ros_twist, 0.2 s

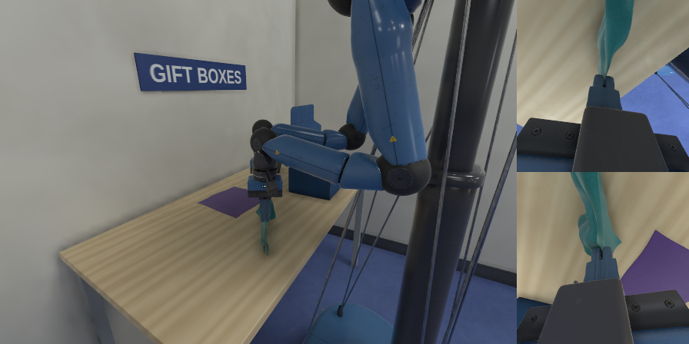R 407 58 127, -1 4 -100, 82 57 1, 2. L 294 221 127, 3 -2 -100, -82 -57 -2, 2. Base. Camera -65 743 471, 56 -77 -31, -82 -57 -4

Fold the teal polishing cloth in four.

right_twist: {linear: {x: 0.089, y: 0.093, z: 0.069}, angular: {x: 0.04, y: -0.04, z: 0.37}}
right_gripper: {position: 0.000}
left_twist: {linear: {x: 0.010, y: 0.041, z: 0.070}, angular: {x: 0.02, y: -0.06, z: 0.42}}
left_gripper: {position: 0.000}
cmd_vel: {linear: {x: 0.000, y: 0.000}, angular: {z: 0.00}}
